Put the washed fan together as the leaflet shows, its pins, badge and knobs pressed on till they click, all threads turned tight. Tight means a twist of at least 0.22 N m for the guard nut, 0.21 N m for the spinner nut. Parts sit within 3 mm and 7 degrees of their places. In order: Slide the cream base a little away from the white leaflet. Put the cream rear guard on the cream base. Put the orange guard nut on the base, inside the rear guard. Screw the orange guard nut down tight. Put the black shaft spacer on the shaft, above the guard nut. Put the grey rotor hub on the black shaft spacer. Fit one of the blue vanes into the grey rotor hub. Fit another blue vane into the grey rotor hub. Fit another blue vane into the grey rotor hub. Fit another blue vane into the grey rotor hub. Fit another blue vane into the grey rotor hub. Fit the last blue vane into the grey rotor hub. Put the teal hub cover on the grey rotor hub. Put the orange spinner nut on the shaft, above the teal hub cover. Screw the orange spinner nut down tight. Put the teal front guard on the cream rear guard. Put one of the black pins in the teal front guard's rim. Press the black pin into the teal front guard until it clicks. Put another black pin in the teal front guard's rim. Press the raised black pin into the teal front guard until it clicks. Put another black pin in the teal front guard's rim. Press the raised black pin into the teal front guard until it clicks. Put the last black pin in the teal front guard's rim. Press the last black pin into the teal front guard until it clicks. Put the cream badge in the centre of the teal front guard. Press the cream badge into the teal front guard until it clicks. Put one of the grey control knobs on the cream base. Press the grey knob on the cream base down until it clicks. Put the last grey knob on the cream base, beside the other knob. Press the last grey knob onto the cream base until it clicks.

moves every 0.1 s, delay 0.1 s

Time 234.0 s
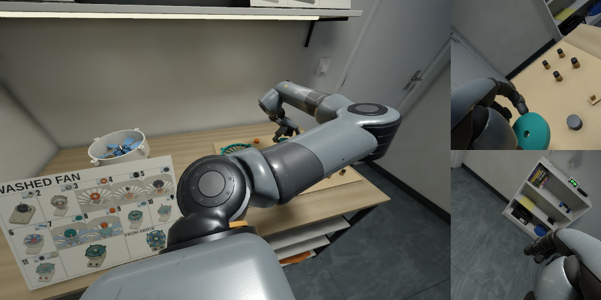C540 R609571188499600500597501525096t517487622i529606623m506607625r482607621e531531108 L563602395501600500406501467034t517488612i527419614m506456567r487459559e562537311 E576540

L443483512500472500500e496489504
L442485510500472500500e494490508
L441487508499472500500e495492507
L440488507499472501500e495494508
L440489505500472501500
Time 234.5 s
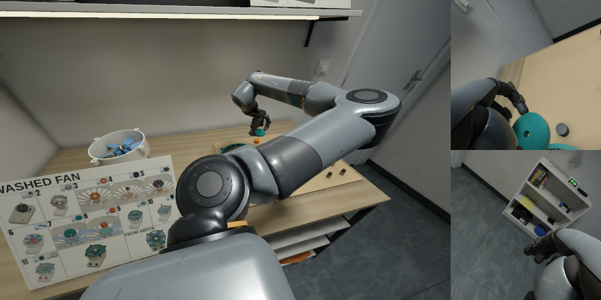C540 R609571188499600500597501525096t517487622i529606623m506607625r482607621e531531108 L531594400502600500435501424034t517488612i527419614m506456567r487459559e560532315 E576540

L440490504500472500500
L440491502500472500500
L440492501500472501500e491501515
L439493500500472501500e491502516
L440493499500472500500e489503518
